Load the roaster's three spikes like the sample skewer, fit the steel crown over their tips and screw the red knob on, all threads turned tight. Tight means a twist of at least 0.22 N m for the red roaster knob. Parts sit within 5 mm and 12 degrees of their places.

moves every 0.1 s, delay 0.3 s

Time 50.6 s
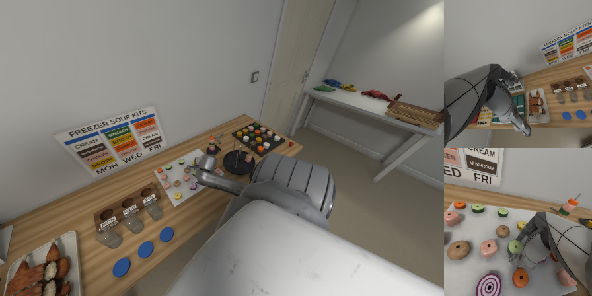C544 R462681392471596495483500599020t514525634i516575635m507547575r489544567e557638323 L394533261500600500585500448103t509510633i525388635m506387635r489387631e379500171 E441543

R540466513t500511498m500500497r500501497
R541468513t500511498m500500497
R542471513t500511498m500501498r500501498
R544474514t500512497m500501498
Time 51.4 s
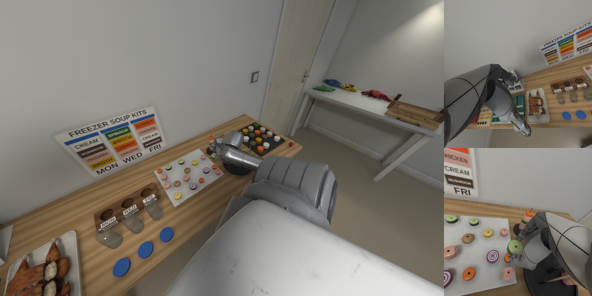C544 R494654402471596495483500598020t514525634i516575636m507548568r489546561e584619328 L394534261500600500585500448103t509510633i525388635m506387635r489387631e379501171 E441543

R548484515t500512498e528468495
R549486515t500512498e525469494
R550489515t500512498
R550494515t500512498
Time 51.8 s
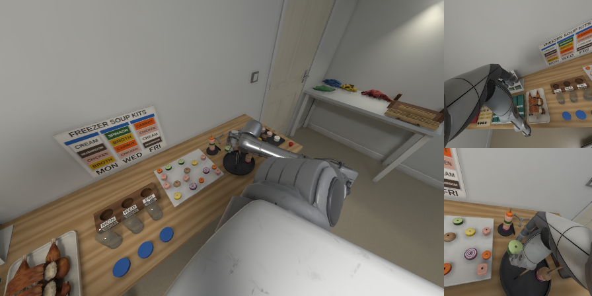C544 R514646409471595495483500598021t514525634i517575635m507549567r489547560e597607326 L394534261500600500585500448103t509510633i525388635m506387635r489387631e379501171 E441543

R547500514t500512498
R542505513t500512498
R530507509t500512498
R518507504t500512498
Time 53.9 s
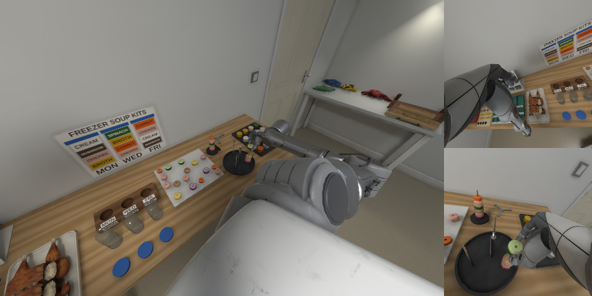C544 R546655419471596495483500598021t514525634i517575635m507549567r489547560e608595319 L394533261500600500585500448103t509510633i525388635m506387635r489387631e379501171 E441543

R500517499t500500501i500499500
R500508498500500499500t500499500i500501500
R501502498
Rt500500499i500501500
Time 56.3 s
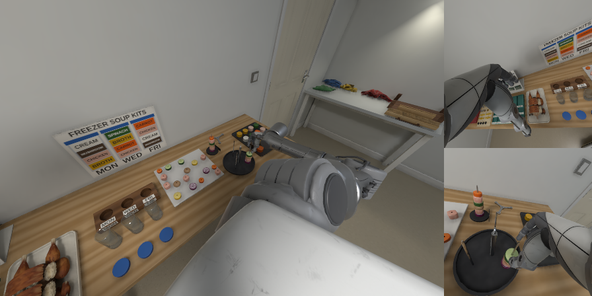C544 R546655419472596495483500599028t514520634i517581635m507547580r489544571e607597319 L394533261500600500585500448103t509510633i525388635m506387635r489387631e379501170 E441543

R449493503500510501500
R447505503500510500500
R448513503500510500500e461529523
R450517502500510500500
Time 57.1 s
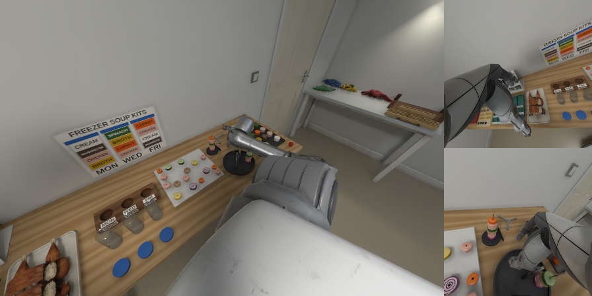C544 R509649423471596503511500599028t514520634i517581635m507547580r489544571e588611333 L394534261500600500585500448103t509510633i525388635m506387635r489387631e379501170 E441543

R456531502501510500500
R458532502501509500500e451521503
R462532501501509501500e454516502
R467530500500508501500
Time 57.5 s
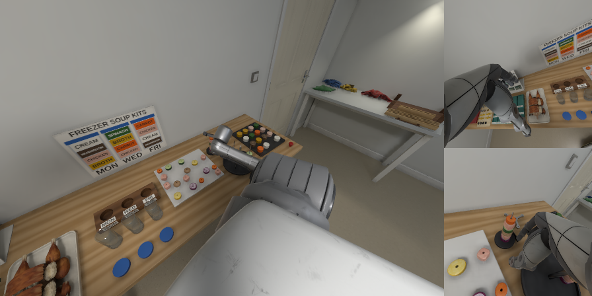C544 R489661425472596507526500597028t514520634i517581635m507547580r489544571e566624338 L394534261500600500585500448103t509510633i525388635m506387635r489387631e379501170 E441543

R476522500500505500500
R486513500
R494506499
hold
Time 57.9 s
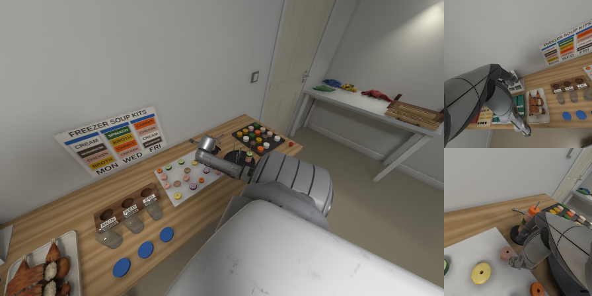C544 R473675426473596510537500593028t514520634i517581635m507547580r489544571e547632338 L394534261500600500585500448103t509510633i525388635m506387635r489387631e379500170 E441543

hold
hold
R501505499
R501511499t500502500i499498500
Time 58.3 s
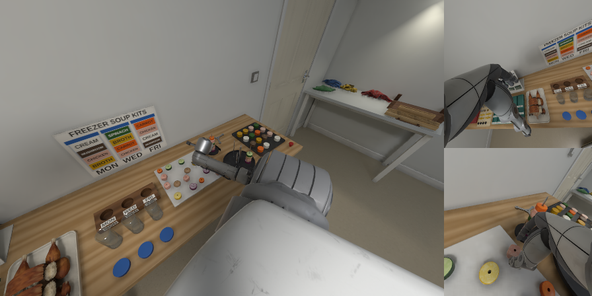C544 R471678426473596511538500593028t514520634i517581635m507547580r489544571e542633338 L394534261500600500585500448103t509510633i525388635m506387635r489387631e379500170 E441543

R501514498t501505500i500495500
R501513498t502509500i500492500
R501507498t501505500i500495500
R501501499t501504500i500495500
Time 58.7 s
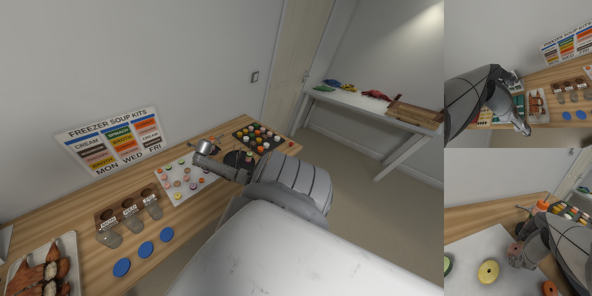C544 R471681426473596511538500593026t514521634i516580635m507547580r489544571e542634338 L394534261500600500585500448103t509510633i525388635m506387635r489387631e379500170 E441543

R501499499t500500499i500499500
Rt500504499i500495499m500500499
Rt501509498i501491498m500500497r500500497
Rt501511498i501489497m500500496
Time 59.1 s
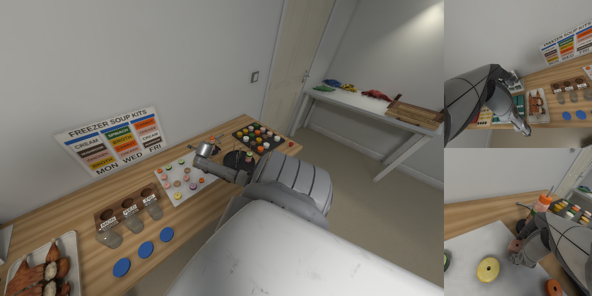C544 R471684426473596511538500592018t515527634i516574636m507547580r489544571e541635336 L394534261500600500585500448103t509510633i525388635m506387635r489387631e379500170 E441543

R500498499t500511498r500500497
R501492499t500511498i501489498m500500497r500500497
R503484499t500511498i501490498m500500497r500500497
R510473498500497500500t500511498m500500497r500500497
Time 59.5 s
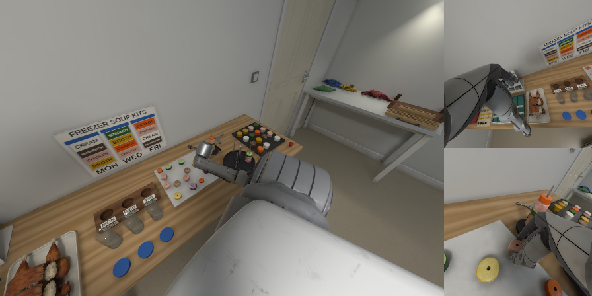C544 R471684426473596511538500592015t515528634i516572635m507547577r489544568e541635336 L394534261500600500585500448103t509510633i525388635m506387635r489387631e379500170 E441543

R518464497500495500500t501511497m500500497r500501497e527489507
R528460496500493500500t501511497m500500497r500501497e538485507
R535460496500490500500t501511497m500500497r500501497e543482505
R540463496500489500500t500510497m500500497e547478502
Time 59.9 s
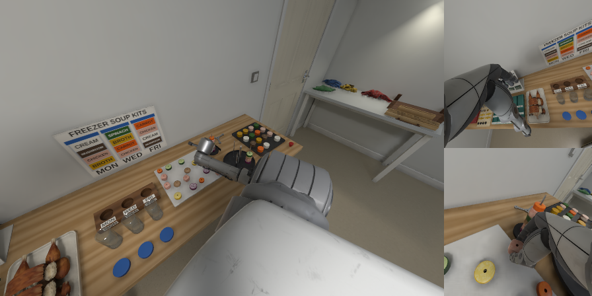C544 R474676426473596510535500594015t515529634i516572635m507547574r489544565e544634337 L394534261500600500585500448103t509510633i525388635m506387635r489387631e380500170 E441543

R542466496500489500500t500510497m500501497r500501498e548475500
R544469496500490500500t500510498e548473498
R544471496500490500500t500510498r500502499e547471495
R546473496500490500500t500510498m500501499e547469492
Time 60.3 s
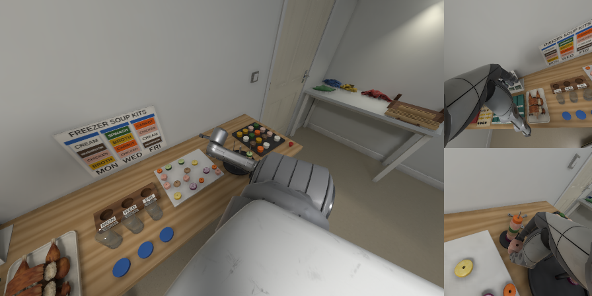C544 R489660424472596507522499598015t515529634i516572635m507547570r489545561e562626338 L394533261500600500585500448103t509510633i525388635m506387635r489387631e379501170 E441543

R548475495499490500500t500511497
R549479495499490500500t500511497
R550482495500489500500t500510498
R551486495500489500500t500510498
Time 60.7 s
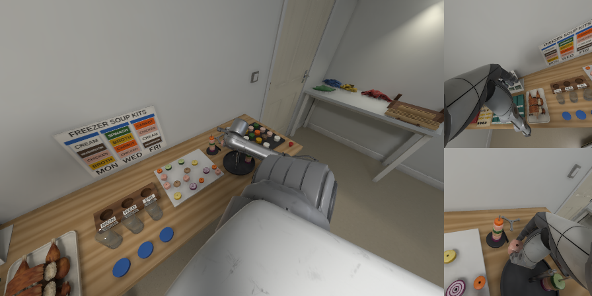C544 R508649422471596503507499600016t515529634i516572635m507549568r489547560e583614335 L394533261500600500585500448103t509510633i525388635m506387635r489387631e379500170 E441543

R551490495500490500500t500510498
R548497496500492500500t500511498
R543504496500493500500t500510498
R531508496500496500500t500510497
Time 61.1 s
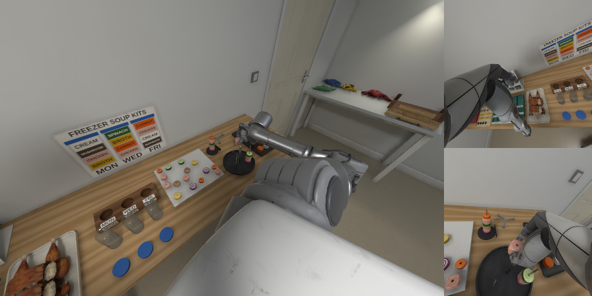C544 R529642420471596498491500600016t515529634i516572635m507549568r489547560e601599328 L394533261500600500585500448103t509510633i525388635m506387635r489387631e379501170 E441543

R519508497t500510497
R509504498500500500500t500510497
Rt499510498i502489497
Rt499510498
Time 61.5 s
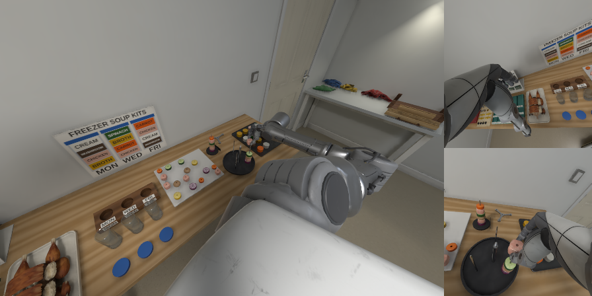C544 R545644419471596495483500598016t515529634i516572635m507549568r489547560e609590321 L394533261500600500585500448103t509510633i525388635m506387635r489387631e378501171 E441543

Rt499510498
R500499499t499511498i501490498
R500502499t499511498
R500505499t499511497
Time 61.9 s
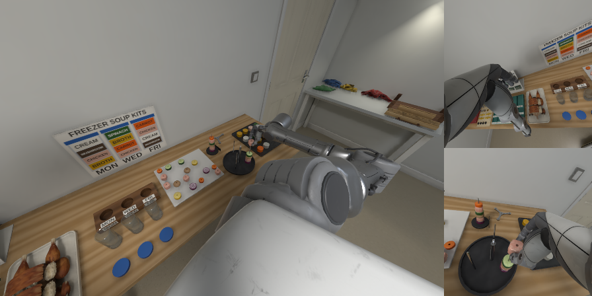C544 R546645419471596495483500598016t515528634i517572635m507549568r489547560e610590320 L394533261500600500585500448103t509510633i525388635m506387635r489387631e379501170 E441543

R500507498t499511497i502490497
R500509498t499511497
R500515498t499510498
R501521499t499510498
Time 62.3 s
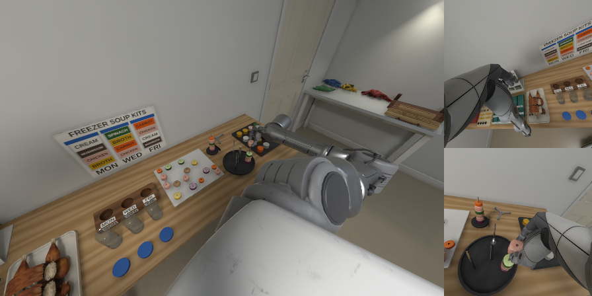C544 R546647419471596495483500598016t515529634i516572636m507549567r489547560e610590320 L394533261500600500585500448103t509510633i525388635m506387635r489387631e379501170 E441543

R500527499t499511498
R500531499t500508498i501492498
R500525498t500503499i500498499
R500516498t500499500i500501500
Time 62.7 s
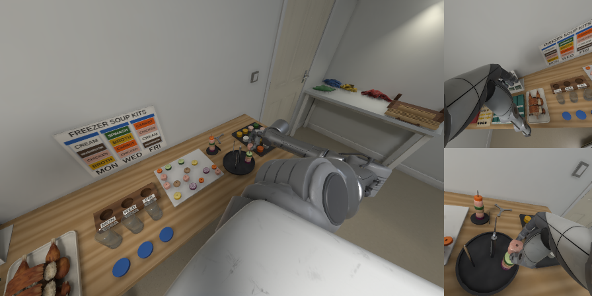C544 R546655419471596495483500598016t515528634i517572635m507549567r489547560e608594319 L394533261500600500585500448103t509510633i525388635m506387635r489387631e379501171 E441543

R501507499
Rt500499500i500501500
Rt500499500
Rt499497500i500503500
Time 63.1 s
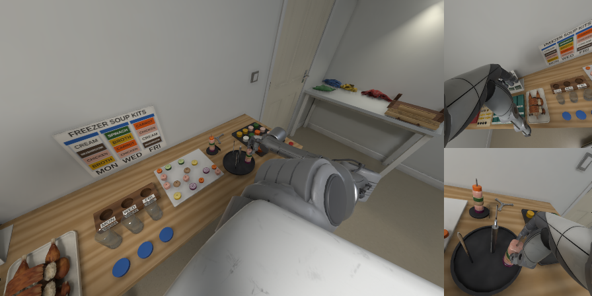C544 R546665419471596495483500598018t515527634i517573635m507549567r489547560e605601319 L394533261500600500585500448103t509510633i525388635m506387635r489387631e379501170 E441543

hold
Rm500500501r500499501
R500497498m500499506r500498505
R500491498i500501500m500498508r500497507
R500483498m500498508r500497507
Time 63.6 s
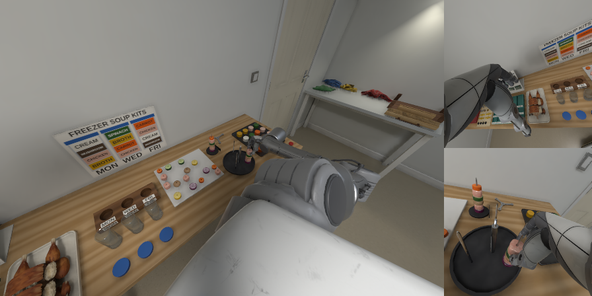C544 R546665419471596495483500599022t514524634i517576635m507549567r489547560e605601319 L394533261500600500585500448103t509510633i525388635m506387635r489387631e379501171 E441543

R498468498m499500506r500499506e509480504
R495457496t500498500i500502500m499500505r500500504
R484458489t500497500i500503500
R471466483
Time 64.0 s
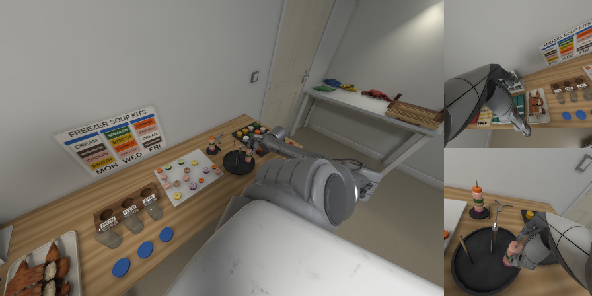C544 R546662419471596495483500599022t514524634i517577635m507547575r489544567e606599319 L394533261500600500585500448103t509510633i525388635m506387635r489387631e379501170 E441543

R460479478500499500500r500500501
R454493475
R453506474
R453513474t500502500i499499500
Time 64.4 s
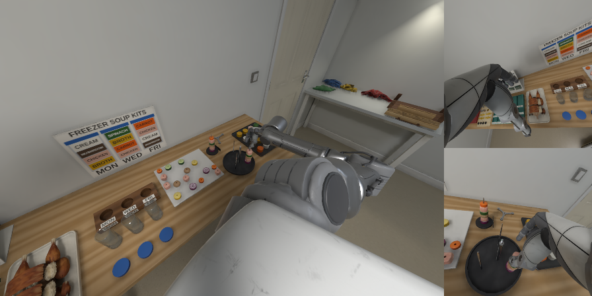C544 R539645415471596495483500599026t514521634i517580635m506547580r489544571e609593319 L394534261500600500585500448103t509510633i525388635m506387635r489387631e378501171 E441543

R454517474
R455520475t500504500i500497500r500500499
R457524475t500502500i500498500
R457526476t500499500i501500500
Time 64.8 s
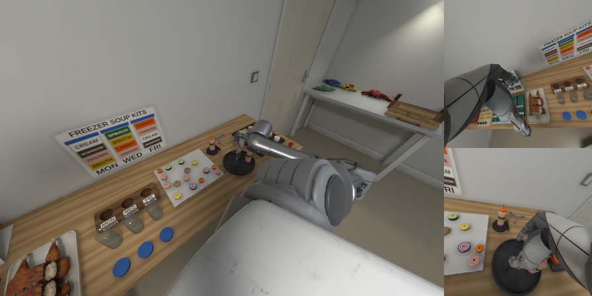C544 R519647405471596495482500598026t514521634i517580635m506547580r489544571e602603321 L394534261500600500585500448103t509510633i525388635m506387635r489387631e379501171 E441543

R458527477t500497500i500502500r500500501
R460529477r500500501
R461531477e468529492
R462532478t500499500e467527491
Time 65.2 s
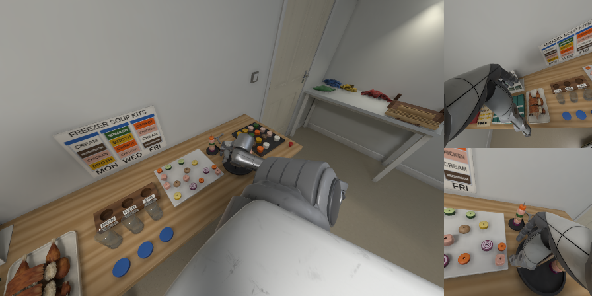C544 R500657395471596495482500598023t514524634i517579635m506547580r489544571e590618320 L394534261500600500585500448103t509510633i525388635m506387635r489387631e379501171 E441543

R465531480e468525489
R468529482e470522488
R477523486e477515490
R486514491
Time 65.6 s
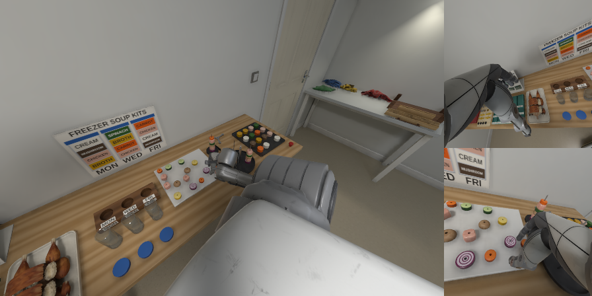C544 R483670387471596495482500598026t514521634i517581635m506547580r489544572e576631316 L394533261500600500585500448103t509510633i525388635m506387635r489387631e379501171 E441543

R494506495
hold
hold
R501499500
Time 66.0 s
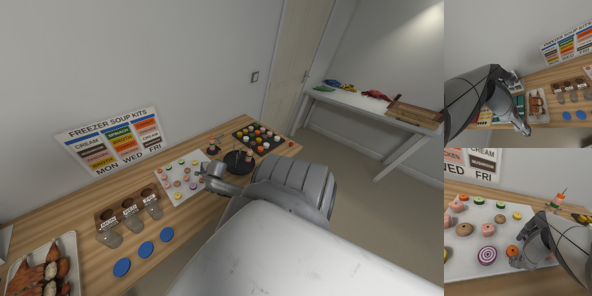C544 R472681381471596495482500598027t514521634i517581635m506547580r489544572e567638312 L394534261500600500585500448103t509510633i525388635m506387635r489387631e379501171 E441543

R501500500
R501503500
R502507500t500502500i499499500
R501509499t501505500i500496500
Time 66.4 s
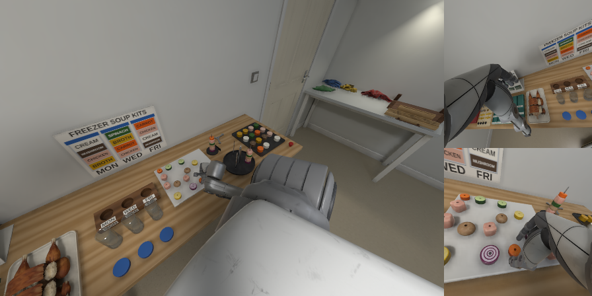C544 R471681381471596495482500598027t514521634i517581635m506547580r489544572e566639312 L394534261500600500585500448103t509510633i525388635m506387635r489387631e379501171 E441543

R501508499t502508500i500492500
R501504499t501504500i500490500
Rt501504500i500496500
Rt500500501i499500500
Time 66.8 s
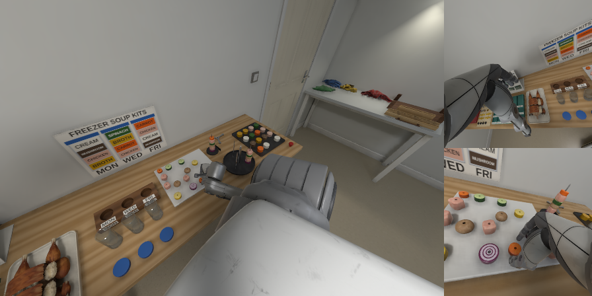C544 R472684381471596495482500598024t514523634i516580635m506547580r489544572e566639311 L394534261500600500585500448103t509510633i525388635m506387635r489387631e379501171 E441543

Rt500503499i500497499r500500499
Rt500507498i501491498m500500497r500500497
Rt501510497i502488497
Rt500510498m500500496r500500497
